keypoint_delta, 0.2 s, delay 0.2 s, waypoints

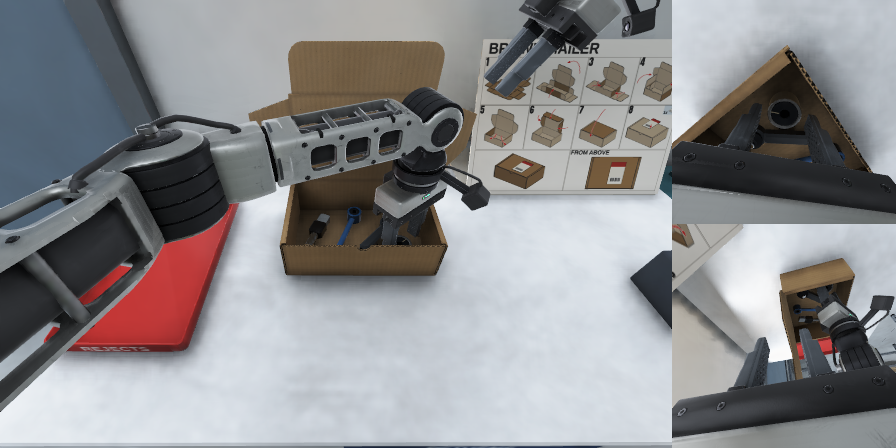R 243 161 460, -50 87 0, -1 0 -100, 38. L 111 374 339, 0 100 0, -77 0 -63, 53. Base. Head 0 45. Camera 1221, 0 71 70, 100 0 0

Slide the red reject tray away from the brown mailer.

R500500500 L474414500502499503495499497 B500500500
